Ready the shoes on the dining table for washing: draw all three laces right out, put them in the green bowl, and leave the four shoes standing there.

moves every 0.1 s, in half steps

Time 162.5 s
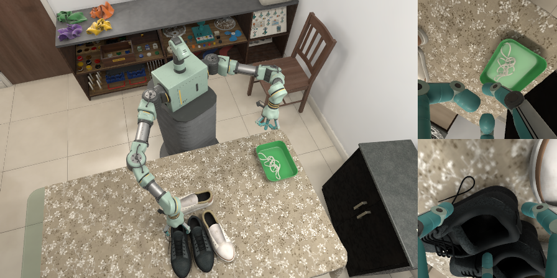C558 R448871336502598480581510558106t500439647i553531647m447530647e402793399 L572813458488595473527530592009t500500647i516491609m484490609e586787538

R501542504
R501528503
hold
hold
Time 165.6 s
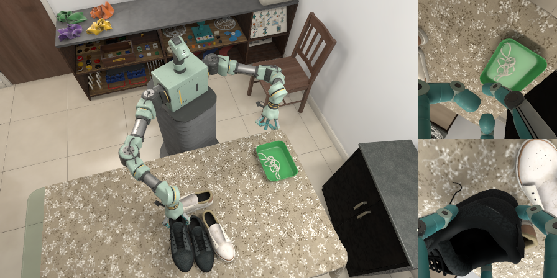C558 R451840340504598481575510566090t500446647i545525646m453525647e397778400 L572813458488595473527530592009t500500647i516491609m484490609e586787538

R535466555498450499500
R538476558498448499500
R541482562498446499500m531479491
R540484564498446499500
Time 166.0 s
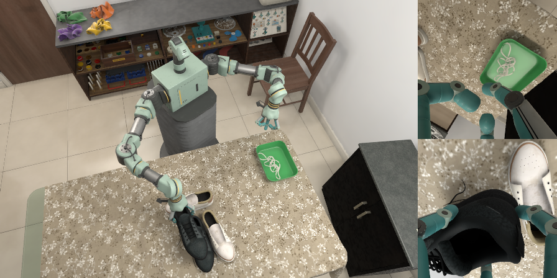C558 R457837348509598483554510583090t500446647i545525646m453525647e395775401 L572813458488595473527530592009t500500647i516491609m484490609e586787538

R542484564498446499500
R542486566498446499500
R544486565498446499500
R544486565499444497500
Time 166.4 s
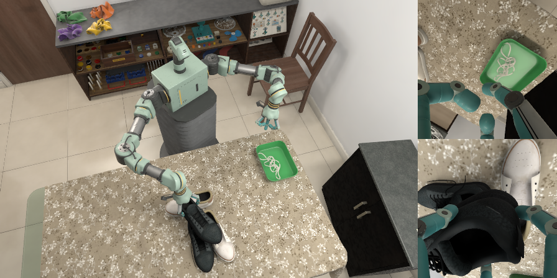C558 R464836358513598486529510595090t500446647i545526646m453525647e394774401 L572813458488595473527530592009t500500647i516491609m484490609e586787538

R544486565499444497500
R542484564501446498500
R542486564501446498500i470481492m531478491
R542486564501446498500
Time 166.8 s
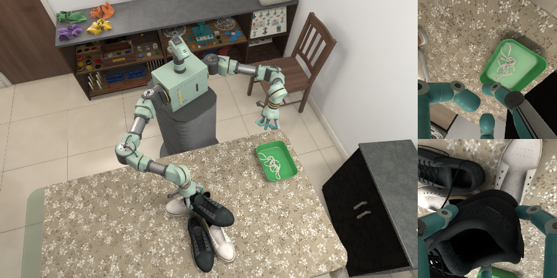C558 R470835367517598490501510600090t500446647i545525646m452525647e395773401 L572813458488595473527530592009t500500647i516491609m484490609e586787538

R542486564499446497500
R542486564499446497500
R542486564499446497500
R542486566499446497500
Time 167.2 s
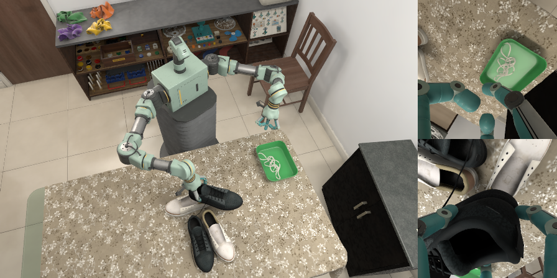C558 R477833376519598495473510596090t500445647i545525646m452524647e397772401 L572813458488595473527530592009t500500647i516491609m484490609e586787538

R542486564499446497500
R542486564499446497500 L496498501
R542486564501446498500 L478494489498508499500
R542486564501446498500e543488497 L454492474498516499500
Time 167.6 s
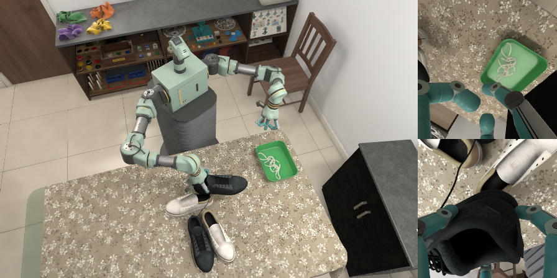C558 R483832386520598501448510585090t500445647i545525646m452524647e401771400 L571813458488595473528530591009t500500647i516491609m484490609e586787537

R542486564501446498500e545488498 L422488456496526499500
R542488564501446498500e549484499 L394484443496534499500
R542488564501446498500i471481493m531478491e551486500 L379482433496538499500
R543486562501446498500e551490500 L372480429496542499500
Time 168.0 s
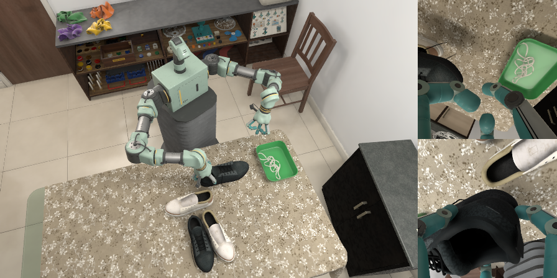C558 R490831395519598507426510567090t500445647i545525646m452524647e408768400 L557811449484595473543531585009t500500647i516491609m484490609e583786527

R542486564501446496500 L370482428496542501500e450500389
R543486562501446496500 L370482428496542501500e443500389
R541488562501448496500 L370482428494542500500e435502389
R537488556501452498500 L374480430494540500500e431500394
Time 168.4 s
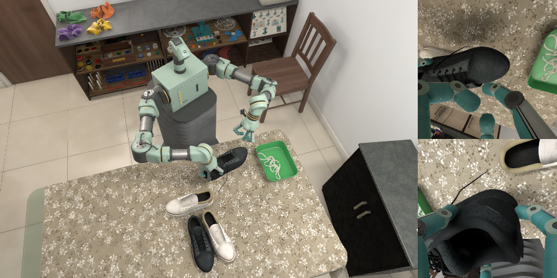C558 R496830403517598511412510547090t500445647i545525646m452524647e415767400 L540809439479595476558532575009t500500647i516491609m484490609e575786511

R526490542501466498500 L389482439494536500500e434498405
L412486453496528501500e444502427
L442490471
L469494486498510499500
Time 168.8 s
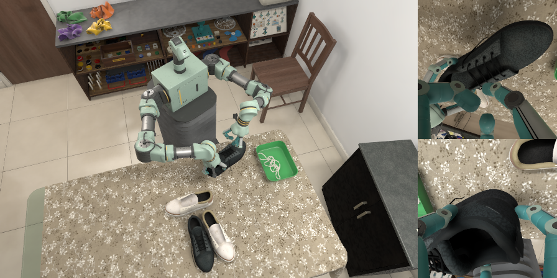C558 R499829408515598514406510533090t500445647i545525646m452524647e419766400 L524807430475594477570534563009t500500647i516491609m484490609e567785499

Rt500527496i472482493m531477491
hold
hold
hold
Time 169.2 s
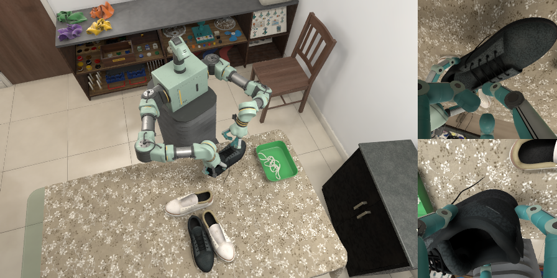C558 R499829408515598514406510533090t500445647i545525646m452524647e419766401 L523807429475594477571534562009t500500647i516491609m484490609e566785498

hold
hold
hold
L501498504
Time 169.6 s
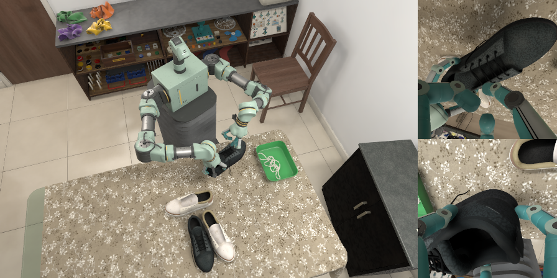C558 R499829408515598514406510533090t500445647i545525646m452524647e419766400 L523807429475594477571534562009t500500647i516491609m484490609e566785498

hold
hold
Ri473482493
hold
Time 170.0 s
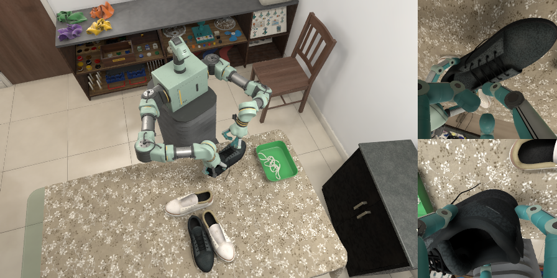C558 R499829408515598514406510533090t500445647i545525646m452524647e419766400 L523807429475594477571534562009t500500647i516491609m484490609e566785498

hold
hold
hold
hold
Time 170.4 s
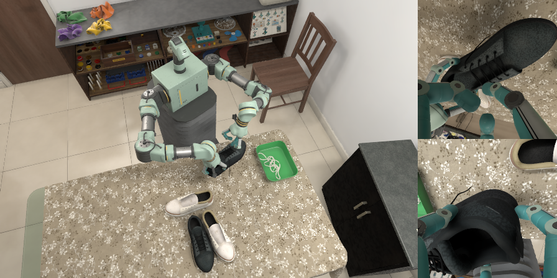C558 R499829408515598514406510533090t500445647i545525646m452524647e419766400 L523807429475594477571534562009t500500647i516491609m484490609e566785498

hold
Ri474482494
hold
hold
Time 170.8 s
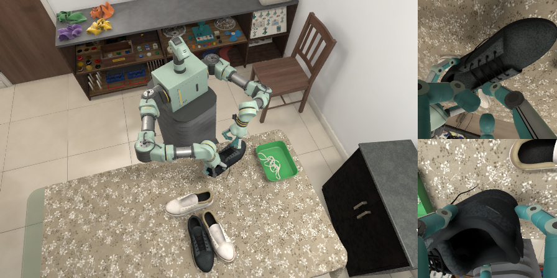C558 R499829408515598514406510533090t500445647i545525646m452524647e419766400 L523807429475594477571534562009t500500647i516491609m484490609e566785498

hold
hold
hold
hold
